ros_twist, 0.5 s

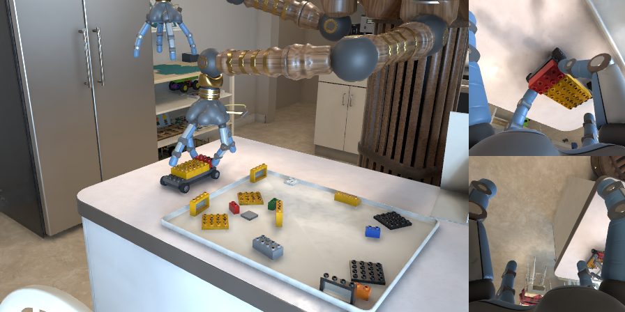R 752 -351 1233, 0 0 -100, 0 100 0, 195, tips 0 -110 179, 109 0 179, 0 109 179, -109 0 179. L 752 118 974, 10 5 -99, -49 87 -1, 60, tips 0 39 179, 132 0 169, 0 -40 179, -131 0 168. Base. Camera 1128 1309 1439, -35 -87 -35, -93 37 1

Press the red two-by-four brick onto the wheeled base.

right_twist: {linear: {x: 0.000, y: 0.000, z: 0.000}, angular: {x: 0.00, y: 0.00, z: 0.00}}
right_gripper: {position: 0.195}
right_thumb: {thumb_x: 0.000, thumb_y: 0.000, thumb_z: 0.000}
right_index: {index_x: 0.000, index_y: 0.000, index_z: 0.000}
right_middle: {middle_x: 0.000, middle_y: 0.000, middle_z: 0.000}
right_ring: {ring_x: 0.000, ring_y: 0.000, ring_z: 0.000}
left_twist: {linear: {x: 0.000, y: -0.001, z: -0.006}, angular: {x: 0.00, y: 0.00, z: 0.00}}
left_gripper: {position: 0.045}
left_thumb: {thumb_x: 0.000, thumb_y: 0.000, thumb_z: 0.000}
left_index: {index_x: 0.000, index_y: 0.000, index_z: 0.000}
left_middle: {middle_x: 0.000, middle_y: 0.000, middle_z: 0.000}
left_ring: {ring_x: 0.000, ring_y: 0.000, ring_z: 0.000}
cmd_vel: {linear: {x: 0.000, y: 0.000}, angular: {z: 0.000}}
